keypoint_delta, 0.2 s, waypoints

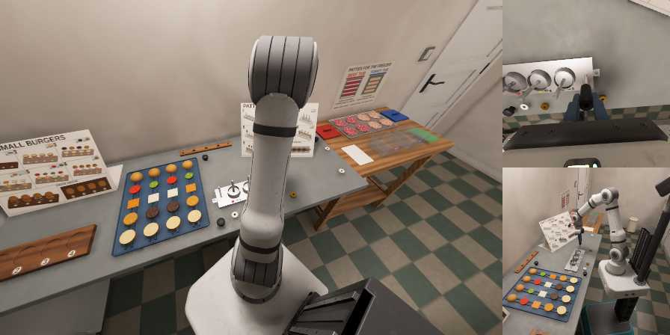R 117 555 529, 6 98 -17, 94 0 34, 22. Base. Head -43 47. Camera 690, 0 73 68, 100 0 0

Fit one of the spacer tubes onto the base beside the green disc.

R500505500508500503492500497 B500500500
